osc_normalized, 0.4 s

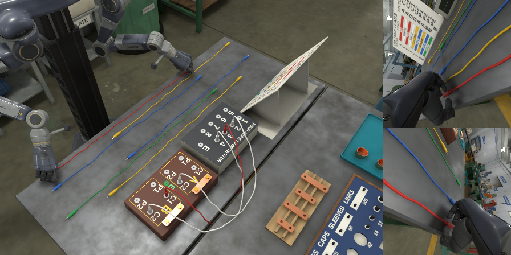R 332 -429 -2, -8 -44 -90, 98 -20 1, 9, tips 17 29 106, 18 64 106, 6 43 75, -10 40 67, -22 39 59. L 318 376 3, -11 42 -90, -96 -26 0, 10, tips 17 -29 106, 17 -65 108, 6 -44 74, -10 -40 66, -22 -39 60. Base. Camera 1149 -499 1058, -42 46 -78, 74 67 -1

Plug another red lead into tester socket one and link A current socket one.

[0.000, 0.000, 0.000, 0.000, 0.000, 0.000, 0.80, 0.000, 0.000, 0.000, -0.006, -0.001, 0.000, 0.000, 0.000, 0.000, 0.000, 0.000, 0.000, 0.000, 0.000, 0.000, -0.005, -0.002, -0.049, 0.000, 0.000, 0.000, 0.79, 0.000, 0.000, 0.000, 0.000, 0.000, 0.000, 0.000, 0.000, 0.000, 0.000, 0.000, 0.000, 0.000, 0.000, 0.000, 0.000, 0.000, 0.000]
